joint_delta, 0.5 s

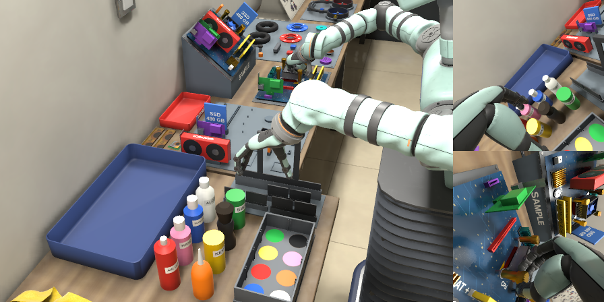R joints 68 77 -59 117 80 -123 100, 527 -381 62, -15 -56 -82, 97 -25 0, 13, tips 7 24 104, 21 47 103, 5 52 105. L joints 70 129 -46 123 -90 66 -173, 425 408 233, -6 0 -100, -100 -1 6, 81, tips 13 10 103, 18 -89 104, 3 -90 105. Torso joints 158. Base. Camera 216 1151 841, 30 -76 -58, -94 -34 -4

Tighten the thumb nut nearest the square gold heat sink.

R501500499499503496502515t504495500i499513502m500507500 L500499500500499500501500 B500500500
